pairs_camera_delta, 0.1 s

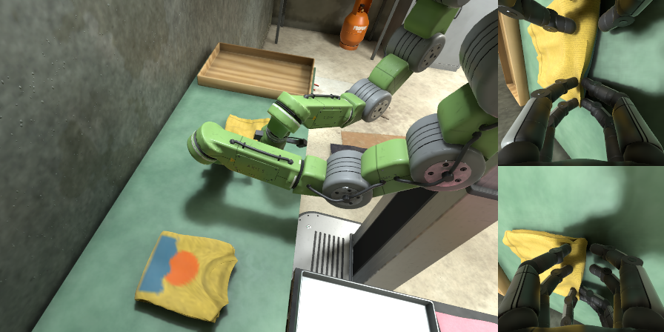R 47 -35 855, -17 33 93, -12 93 -36, 27, tips 19 -21 147, 18 21 146, -18 21 146, -18 -21 147. L -61 -51 865, 11 0 99, -12 99 2, 2, tips 18 7 148, 18 -11 149, -18 -10 147, -18 7 148. Base. Camera 1455, 7 -65 -76

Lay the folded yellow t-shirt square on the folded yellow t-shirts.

R: position x=+0 y=+3 z=+4 rotation rx=+0.0 ry=-0.1 rz=+0.1 grip=+1 thumb thumb_x=+0 thumb_y=-1 thumb_z=+0 index index_x=+0 index_y=+1 index_z=+0 middle middle_x=+0 middle_y=+0 middle_z=+1 ring ring_x=+0 ring_y=+0 ring_z=+0 | L: position x=+0 y=+0 z=+0 grip=-2 thumb thumb_x=+0 thumb_y=-17 thumb_z=-8 index index_x=+0 index_y=+25 index_z=-12 middle middle_x=+0 middle_y=+22 middle_z=-11 ring ring_x=+0 ring_y=-22 ring_z=-12 | base forward=+0 left=+0 turn_left=+0.0
